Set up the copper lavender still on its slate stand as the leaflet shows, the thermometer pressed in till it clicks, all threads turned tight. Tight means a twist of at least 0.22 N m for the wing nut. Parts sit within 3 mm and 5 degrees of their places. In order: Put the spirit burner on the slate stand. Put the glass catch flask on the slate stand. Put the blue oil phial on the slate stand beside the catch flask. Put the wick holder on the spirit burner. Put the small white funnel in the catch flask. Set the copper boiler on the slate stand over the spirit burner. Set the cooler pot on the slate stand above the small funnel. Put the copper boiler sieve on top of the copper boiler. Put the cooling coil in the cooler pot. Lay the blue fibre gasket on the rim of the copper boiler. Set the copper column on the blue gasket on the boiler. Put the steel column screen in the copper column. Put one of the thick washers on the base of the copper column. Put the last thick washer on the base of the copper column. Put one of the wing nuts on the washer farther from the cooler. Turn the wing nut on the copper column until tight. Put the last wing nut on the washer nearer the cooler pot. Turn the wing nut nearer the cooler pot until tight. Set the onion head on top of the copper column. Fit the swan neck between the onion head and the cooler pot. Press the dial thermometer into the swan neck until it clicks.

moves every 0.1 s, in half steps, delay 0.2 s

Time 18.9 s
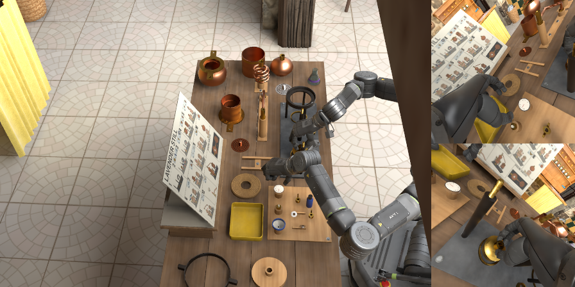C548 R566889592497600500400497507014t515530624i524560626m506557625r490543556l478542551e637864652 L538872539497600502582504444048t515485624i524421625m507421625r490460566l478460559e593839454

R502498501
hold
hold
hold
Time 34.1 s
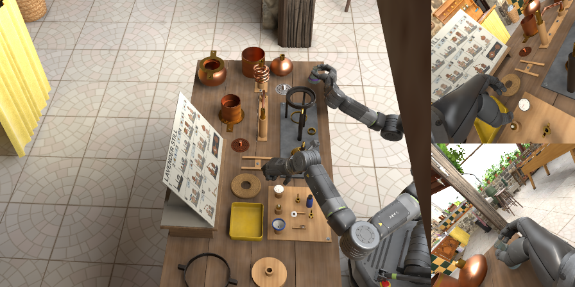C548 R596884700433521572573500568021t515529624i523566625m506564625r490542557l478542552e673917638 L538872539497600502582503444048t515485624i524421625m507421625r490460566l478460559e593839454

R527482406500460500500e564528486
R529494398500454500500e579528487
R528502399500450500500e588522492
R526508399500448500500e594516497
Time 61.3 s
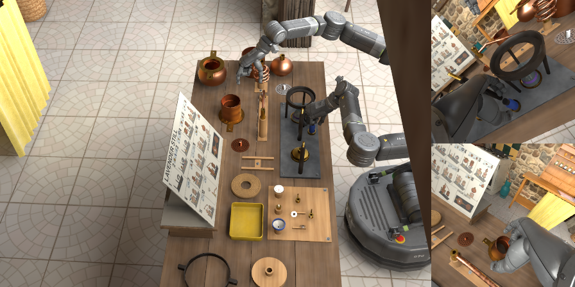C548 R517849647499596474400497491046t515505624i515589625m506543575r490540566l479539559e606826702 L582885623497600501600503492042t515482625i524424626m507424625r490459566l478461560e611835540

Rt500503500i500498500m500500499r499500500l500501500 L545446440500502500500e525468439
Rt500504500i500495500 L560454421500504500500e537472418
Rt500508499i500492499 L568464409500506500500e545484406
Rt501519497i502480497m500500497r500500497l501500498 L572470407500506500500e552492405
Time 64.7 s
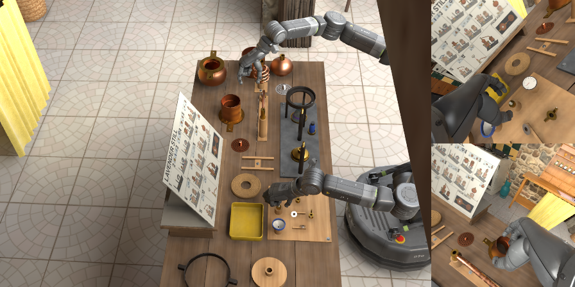C548 R517849647499597474400497491034t515513624i515581626m506543575r490540566l479539560e606826702 L539888524496600501594504467043t515482625i524424626m507424625r490459566l478461560e639849495

hold
hold
hold
L502506501t500493500i500506500m500505500
L503516504
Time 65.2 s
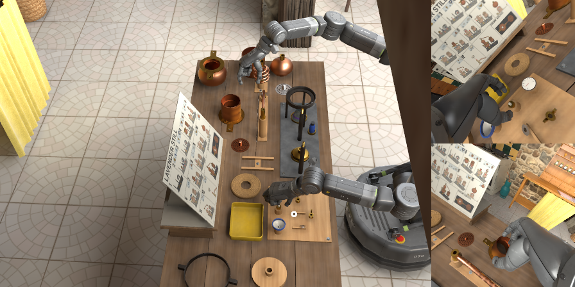C548 R517849646499597474400497491034t515513624i515581626m506543575r490540566l479539560e606826702 L539888525496600501594504467043t515482625i524424626m507424625r490459566l478461560e639849495

L503526504t500493500i500506500m500505500
L504528502t500494500i500506500m500505500
L504524502t500495500i500506500m500505500
L504514502500500500500t500495500i500506500m500505500
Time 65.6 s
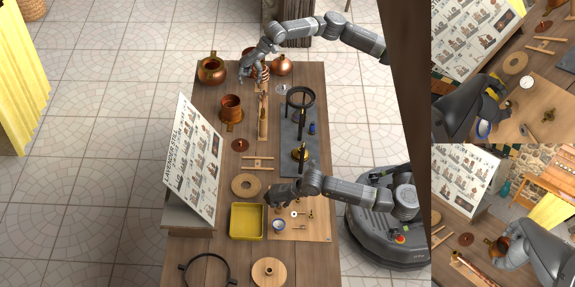C548 R517849646499597474400497491034t515513624i515581626m506543575r490540566l479539560e606826702 L539893525496600501594504467028t515474625i524431626m506430625r490459566l478461560e639851495

Lt500495500i500506500m500505500
L502500501t500495500i500506500m500505500
Lt500494500i500506500m500505500
Lt500493499i500507499m500500499
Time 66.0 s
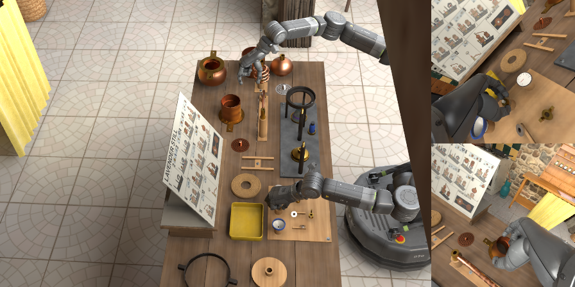C548 R517849646499597474400497491034t515513624i515581626m506543575r490540566l479539560e606826702 L539895525496600502594504467016t515469625i524440626m507436626r490459566l478461560e639852495

Lt500498499i500507499
Lt500495498i499503499m500504498
Lt501489497i498505498m500507499r500500499l501500498
Lt502484495i498507497m499509498r500500497
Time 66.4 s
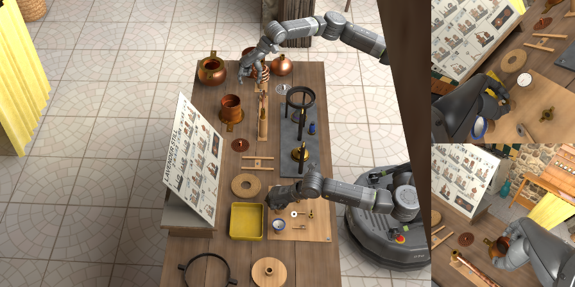C548 R517849646499597474400497491034t515513624i515581626m506543575r490540566l479539560e606826702 L539895525496600502594504467013t515467625i525442626m507436625r490459566l478461560e639852495

Lt502483495i498508497l501499497
Lr500500497
Lr500500497l501500497
Ll500500498
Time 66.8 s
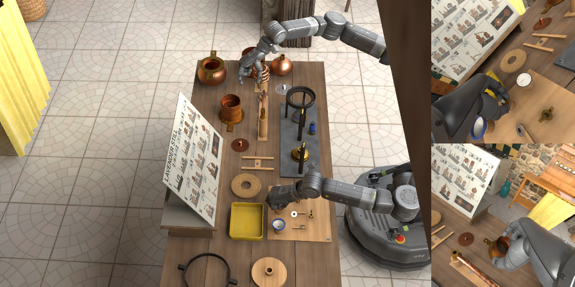C548 R517849646499597474400497491034t515513624i515581626m506543575r490540566l479539560e606826702 L540895526497600502594504467010t514466625i524442626m506439625r490459562l479460556e639852495

Lr500500497l500500498
Lr500499497l500500498
hold
L501494498r500499497l500499498
L501484498
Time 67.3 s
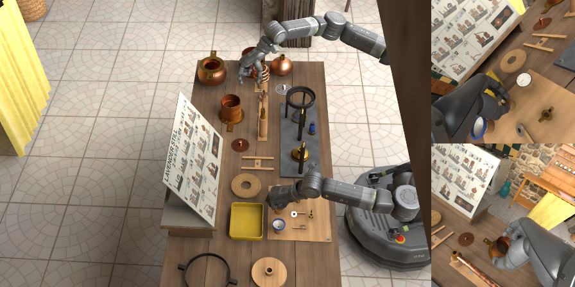C548 R517849646499597474400497491034t515513624i515581626m506543575r490540566l479539560e606826702 L540895526497600502594504467010t514466625i524442626m506439625r490459559l479460553e639852495

L502468501
L503448506r500499499l500499499
L509436521i499505498m500507497
L519426542e496466503
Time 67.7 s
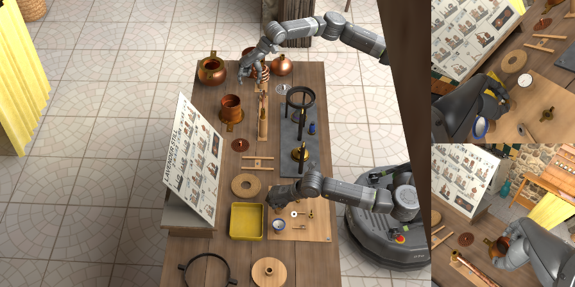C548 R517849646499597474400497491034t515513624i515581626m506543575r490540566l479539560e606826702 L540891525497600502594504467008t515465624i524444625m506439625r490459557l478459552e639850495

L525422560e495460506
L531420575
L534424581
L536430582
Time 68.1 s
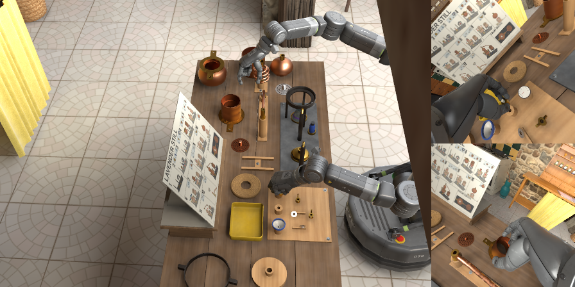C548 R517849646499597474400497492034t515513624i515581626m506543575r490540566l479539560e606825702 L543876535496600501594504467008t515465624i524444625m506439625r490458556l478459551e638842496

L534430586
L536434587
L538436590e479460527
L538442590e475456534
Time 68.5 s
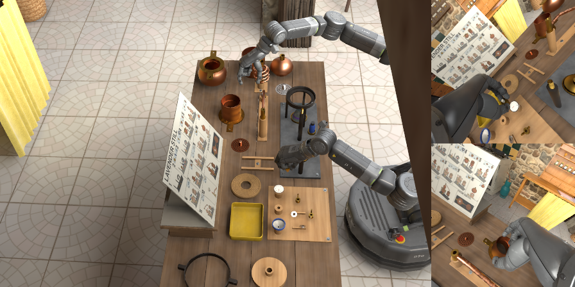C548 R517849646499597474400497491034t515513624i515581626m506543575r490540566l479539560e606825702 L550862552496600501594504467008t515465624i524444625m506439625r490458556l478459551e635836499

L539452593
L540466596
L537492589
L533516579
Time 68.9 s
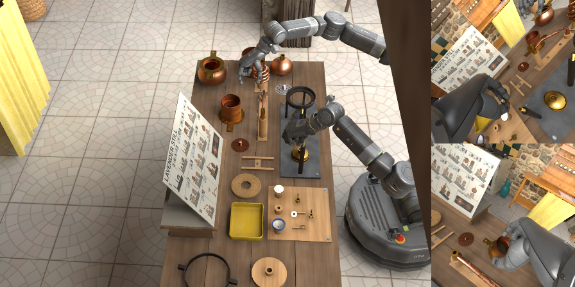C548 R517849646499597474400497491034t515513624i515581626m506543575r490540566l479539560e606826702 L558851572496600501594504467008t515465624i524444625m506439625r490458556l478459551e631828506

L529548565
L523574551e485520512
L518594539
L513598523
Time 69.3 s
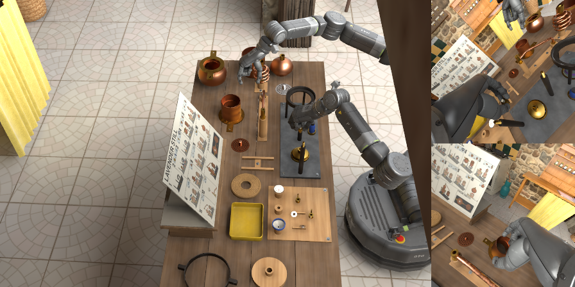C548 R517849647499596474400497491034t515513624i515581626m506543575r490540566l479539560e606826702 L564857587496600501594504467008t515465624i524444625m506439625r490458556l478459551e626829511

L507594513
L503578504
L504558502t500486495m500508496r499499499
L503536499
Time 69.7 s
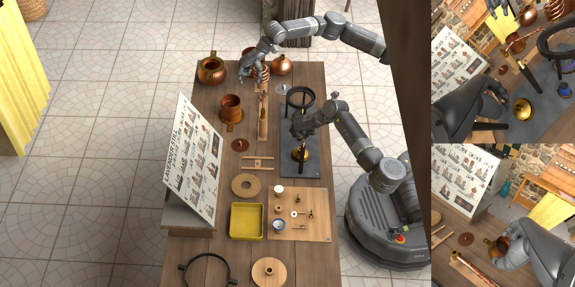C548 R517849647499597474400497491034t515513624i515581626m506543575r490540566l479539560e606825702 L566879592497600501594504467008t515465624i524444625m506439625r490458556l478459551e624838511

L503516499
L503506499
hold
hold
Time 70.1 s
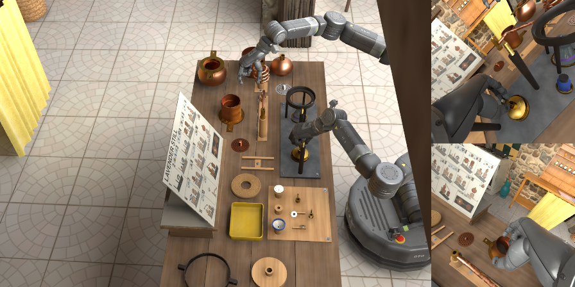C548 R517849647499597474400497491034t515513624i515581626m506543575r490540566l479539560e606825702 L566884592497600501594504467008t514465624i524444625m506439625r489457556l478458551e624841511

hold
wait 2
Li499504498
L501498498
L502498496
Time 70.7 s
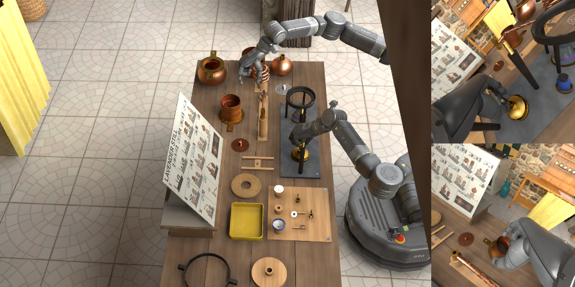C548 R517849647499597474400497491034t515513624i515581626m506543575r490540566l479539560e606825702 L566885592497600501594504467008t514465624i524443625m506439625r489457556l478458551e624842511

hold
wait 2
L504498500
L506500501e500494500
L506502501
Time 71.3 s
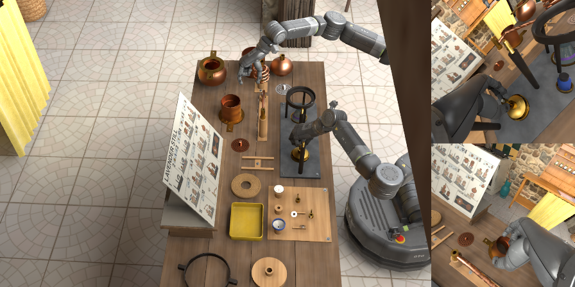C548 R517849647499597474400497491034t515513624i515581626m506543575r490540566l479539560e606825702 L566885592497600501594504467008t514464624i524443625m506439625r489457556l478458551e624842510

L504504500
L503508499
L503510499
L503510499
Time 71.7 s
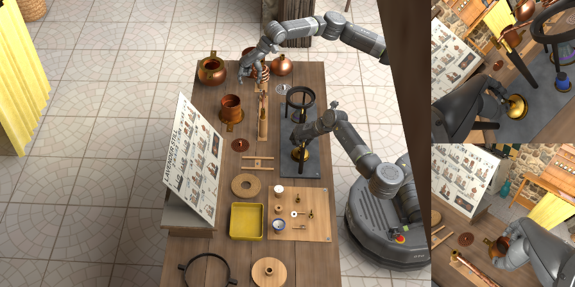C548 R517849647499597474400497491034t515513624i515581626m506543575r490540566l479539560e606826702 L567886592497600501594504467008t514464624i524443625m506439625r489457556l478458551e624841510

L503508499
L503508499
L503510499
L503510499
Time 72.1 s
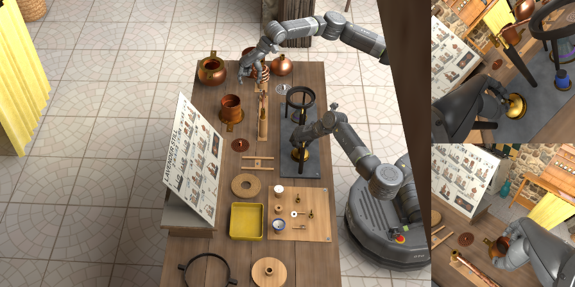C548 R517849647499597474400497491034t515513624i515581626m506543575r490540566l479539560e606826702 L567888592496600501594504467008t514464624i524443625m506438625r489457556l478458551e624843510

L503508499
Li499504499m500509496
L503502499
R503498499
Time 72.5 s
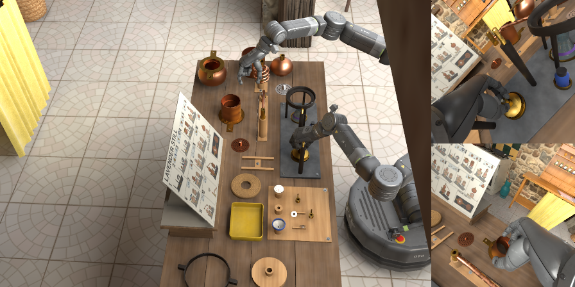C548 R517849647499597474400497491034t515513624i515581626m506543575r490540566l479539560e606826702 L567890592496600502594504467008t514464624i524443625m506439625r489457556l478458551e624844510

L503498499
hold
hold
hold
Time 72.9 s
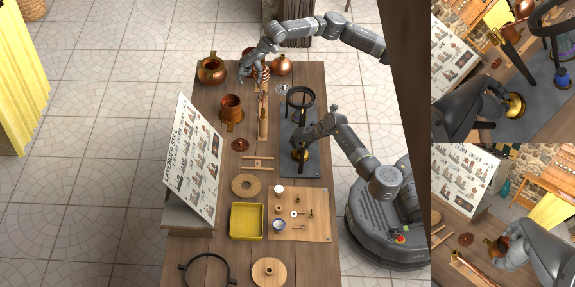C548 R517849647499597474400497491034t515513624i515581626m506543575r490540566l479539560e606826702 L567890592496600502594504467008t514464624i524443625m506439625r489457556l478458551e624844510

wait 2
Lt501489497i499503500m500508497
Lt500496499i500501500m500503499
Lt500501500i500499500m500499500
L501498498
Lt500501500i500498500m500498500
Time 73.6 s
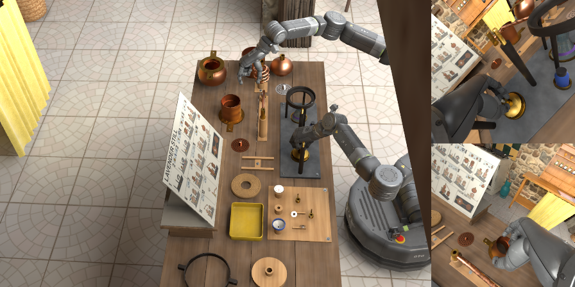C548 R517849647499597474400497491034t515513624i515581626m506543575r490540566l479539560e606826702 L567890592496600502594504467009t514465625i524443626m506438625r489457556l478458551e624844510

Lt500502500i500497500m500498500
Lt500506500i500493500m500495500r500501501l500500501
Lt500509500i500489500m500491500r500502504
Li500492500m500494500l501502505
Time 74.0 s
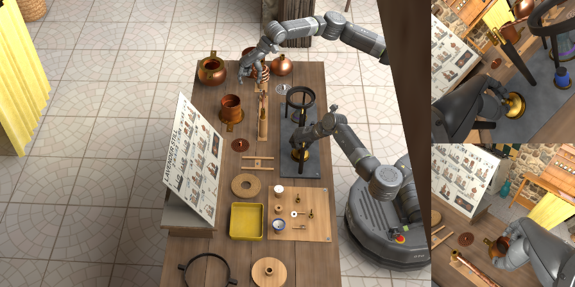C548 R517849647499597474400497491034t515513624i515581626m506543575r490540566l479539560e606826702 L567890592497600501594504467014t514467625i524440625m506436625r489457556l478458551e624844510

Lt501504500m500498500r500501507l501501503
Lm500502500l501502505
Lr500500504l501501504
Ll501501504
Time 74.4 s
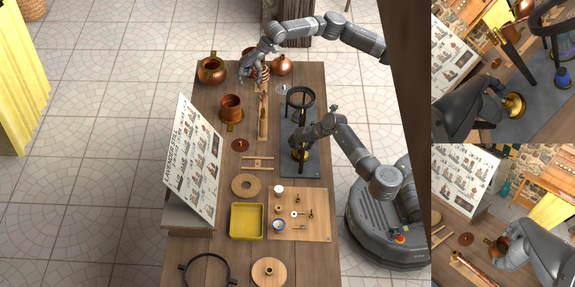C548 R517849647499597474400497491034t515513624i515581626m506543575r490540566l479539560e606826702 L567890592497600501594504467030t515475625i524431625m506429625r490459562l478460555e624843510

Lr500500502l500500502
Ll500500501
hold
hold
L503486499
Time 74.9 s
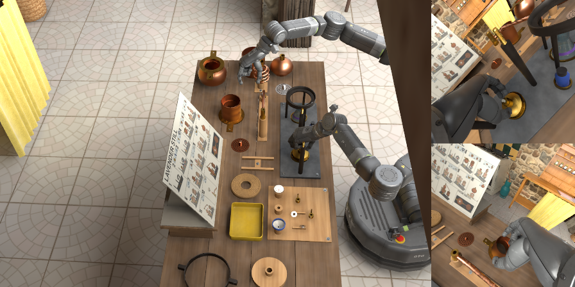C548 R517849647499597474400497491034t515513624i515581626m506543575r490540566l479539560e606826702 L567890592497600501594504467029t515475625i524431625m506431625r490459566l478461559e624843510

L503470499
L502452501
L502444501
L502450501
L503466499
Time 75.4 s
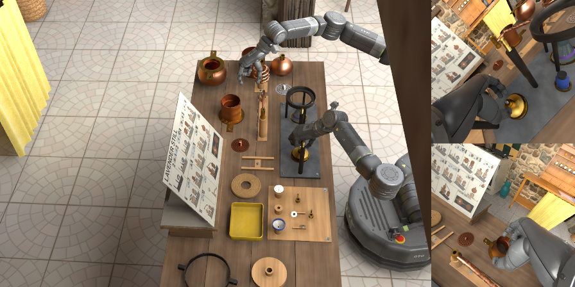C548 R517849646499597474400497491034t515513624i515581626m506543575r490540566l479539560e606826702 L567881592496600502594504467029t515475625i524431625m506431625r490459566l478461559e625840510

hold
L503494499
hold
hold
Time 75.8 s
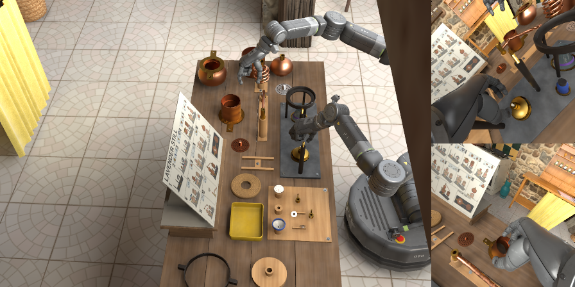C548 R517849647499597474400497492034t515513624i515581626m506543575r490540566l479539560e606826702 L567877592497600501594504467029t515475625i524431625m506431625r490459566l478461559e625838510

Lt500501500i500498501
Lt499509501i498489502m499508496
Lt500522502i497477502m499521478
Lt500531499i494472499m499523463
Lt501528497i495475497m500514459
Li495485496m500506474
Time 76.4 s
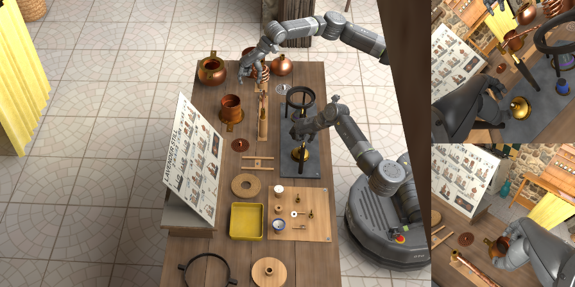C548 R517849647499597474400497491034t515513624i515581626m506543575r490540566l479539560e606826702 L567877592497600501594504467044t515489627i522414628m506446612r490459566l478461559e625838510

Li496493498
Lm501501494
hold
hold
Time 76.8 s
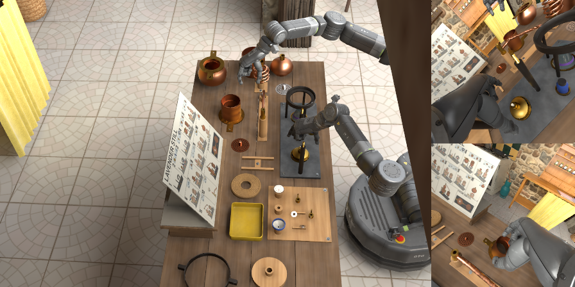C548 R517849647499597474400497491034t515513624i515581626m506543575r490540566l479539560e606826702 L567877592497600501594504467071t515512623i516394624m505457577r490459566l478461559e625838510

hold
L501486498t500491501i500503501
L500470496t500486502i500509502
L497448485499498502500t500484501i500512501
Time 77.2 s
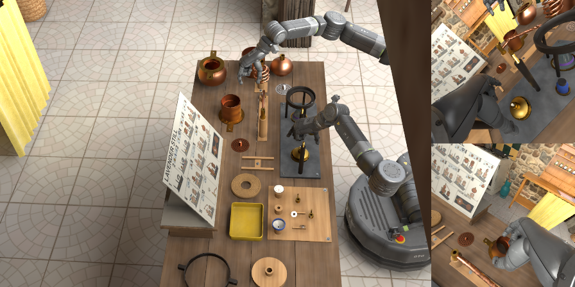C548 R517849647499597474400497491034t515513624i515581626m506543575r490540566l479539560e606826702 L567876592497600501594504467066t515507624i515396624m506456575r490459566l478461559e625838510

L494432468501496503500t500487500i500514500e515470490
L490428443501494503500t500489500i500511500e527472474
L485434417502494505500t500488500i500512500e538480461
L480452401501492507500t500485500i500513500
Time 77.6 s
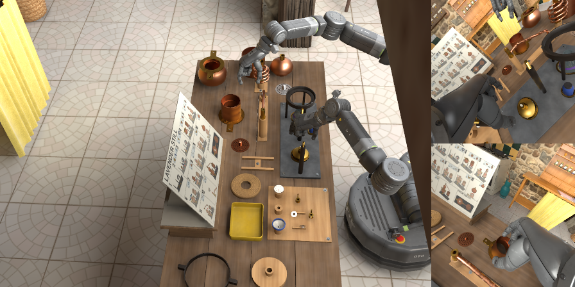C548 R517849647499596474400497491034t515513624i515581626m506543575r490540566l479539560e606825702 L565864585495600501595505469043t516492624i515411625m506456575r490459566l478461559e628832508

L477464393501490507500i500512500
L476476390501490507500t500491500i500512500
L476484390503490508500t500495499i500508499m500500499
L476492390503490508500t500502500i500501500m500501500e545514462
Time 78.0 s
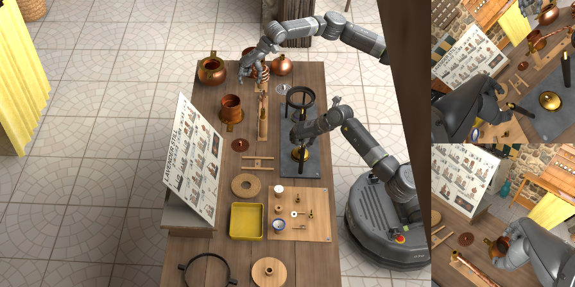C548 R517849646499597474400497491034t515513624i515581626m506543575r490540566l479539560e606826702 L560856563490599502596510475022t515478625i515426625m506456575r490459566l478461559e638833498

L475498389501490507500t500501500i500501500
L471506392500488509500t500489498i501512498m500500499r500500499l500500499
L468514393500488509500t500499500i500501500m500499500r500501500l501500500
L464522397501490507500t500493499i500506499m500499499
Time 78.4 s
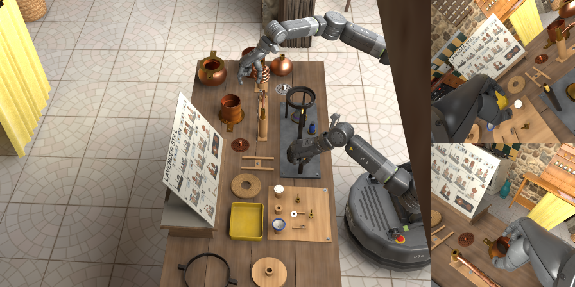C548 R517849646499597474400497491034t515513624i515581626m506543575r490540566l479539560e606826702 L553857538484599502597517484011t515472624i516435624m506457574r490459565l478461559e647836491

L460534400501492507500t500505501i499495501m500500501r500500501
L457546410501492507500e508522493
L456556420501492507500e498520499
L453564430502494505500
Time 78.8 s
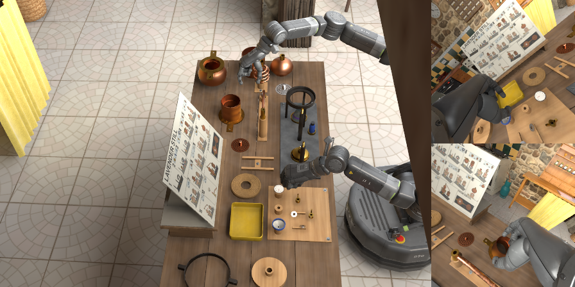C548 R517849646499597474400497491034t515513624i515581626m506543575r490540566l479539560e606826702 L545864519480598502597521489014t515474624i515433625m507456574r490460566l479461559e650841488

L456568443500496504500
L460566456
L467556472
L479536484
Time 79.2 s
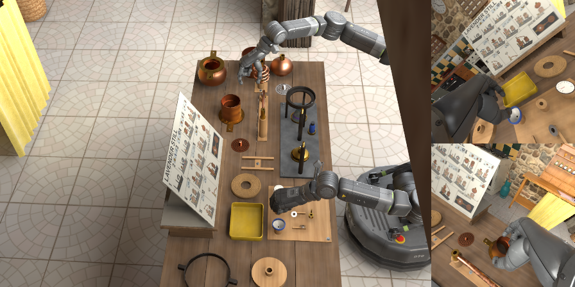C548 R517849646499597474400497492034t515513624i515581626m506543575r490540566l479539560e606826702 L536878506477597502597523492016t515476624i515431625m507457574r490460566l479461559e647847489

L488520493
L495508497
hold
hold
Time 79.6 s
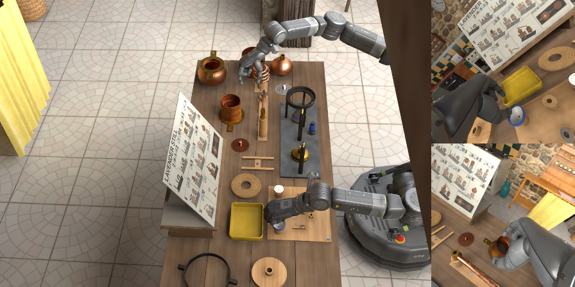C548 R517849646499597474400497491034t515513624i515581626m506543575r490540566l479539560e606825702 L532884503477597502597523492016t515476624i515431625m507457574r490460566l479461559e644849491

hold
hold
L503496504
L502496505
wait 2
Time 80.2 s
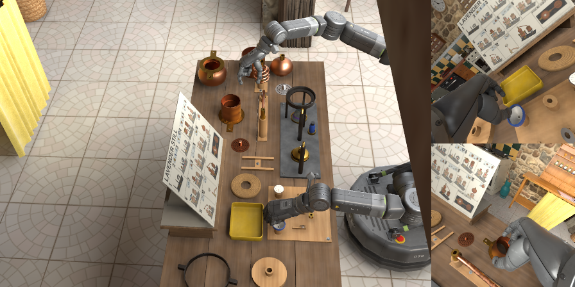C548 R517849646499597474400497491034t515513624i515581626m506543575r490540566l479539560e606825702 L532884504477597502597523492016t515476624i515431625m507457574r490460566l479461559e644849491

hold
L503506504t500497500i500502500
L503516504t500494500i500504500
L503526504i500504500
L503528504t500495500i500504500
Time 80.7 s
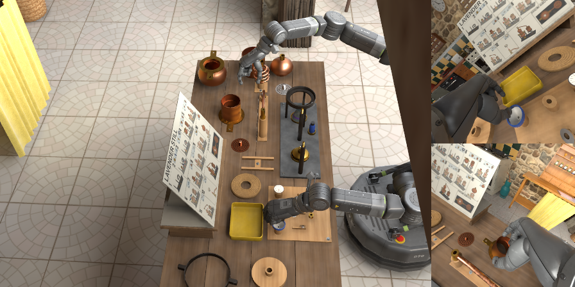C548 R517849646499597474400497491034t515513624i515581626m506543575r490540566l479539560e606825702 L532885504477597502597523492015t515475624i515432625m507457574r490460566l479461559e644850491

L504522502t499496500i500504500
L502514501t499496500i500504500
L502504501t500496500i501505500
Lt500496500i500505500
